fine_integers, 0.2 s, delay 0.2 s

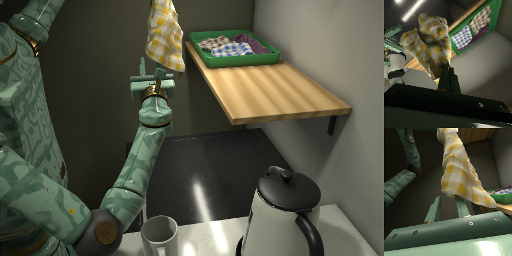R 416 108 406, 6 91 42, 100 -7 0, 32. L 442 177 623, 68 0 -73, 58 61 54, 2. Base. Camera 348 -768 679, 18 86 -48, 98 -21 -1
41614,10752,40630,-9251,-8668,-14444,3214,44221,17673,62338,10735,21910,4255,190,0,0,0

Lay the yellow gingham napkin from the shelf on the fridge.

41727,11605,43261,-9246,-8669,-14441,3214,44223,17656,62341,10722,21925,4252,0,18,0,-1
